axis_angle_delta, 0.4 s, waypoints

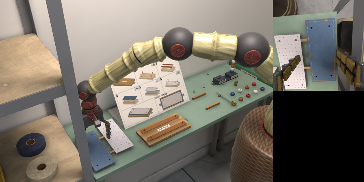R 737 295 62, -2 -1 -100, 46 89 -1, 110. Base. Camera 42 965 975, 47 -68 -57, -84 -54 -4

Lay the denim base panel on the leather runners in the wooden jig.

position: 0.6 0.4 -0.5; rotation: 0.08 -0.36 0.93 2.0
base: 0.0 0.0 0.0
